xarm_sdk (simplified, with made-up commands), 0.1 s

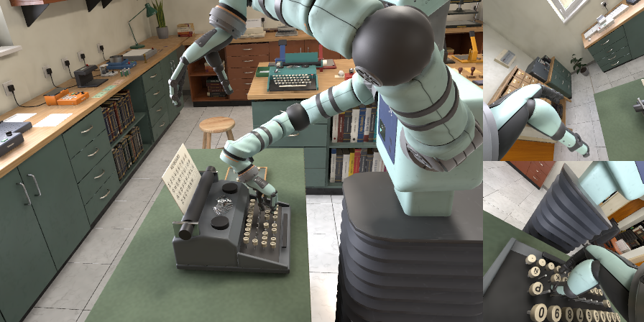R 389 -79 73, 0 0 -100, -90 43 0, 10, tips 12 23 105, 13 56 106, 6 36 59. L 469 240 544, 0 0 -100, -87 -50 0, 81, tips 13 10 103, 18 -89 104, 3 -90 105. Base. Camera 306 888 746, 14 -88 -46, -99 -12 -7
right.set_servo_cartesian([389.3, -79.2, 72.8, -179.9, 0.2, -115.7])
right.set_gripper_position(108)
right.move_thumb(12.2, 23.2, 104.7)
right.move_index(12.8, 55.6, 105.9)
right.move_middle(5.7, 36.5, 58.5)
left.set_servo_cartesian([469.0, 240.4, 544.4, 179.8, 0.0, -59.9])
left.set_gripper_position(850)
left.move_thumb(12.7, 10.3, 103.3)
left.move_index(17.8, -89.0, 104.3)
left.move_middle(3.4, -89.5, 105.2)
base.move(0.0, 0.0, 0.0)

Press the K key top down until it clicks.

right.set_gripper_position(126)
right.move_thumb(12.4, 22.7, 104.7)
right.move_index(12.7, 56.0, 105.9)
right.move_middle(5.7, 36.5, 60.9)
left.set_servo_cartesian([469.0, 240.4, 544.4, 179.8, 0.1, -59.9])
base.move(0.1, 0.1, 0.0)
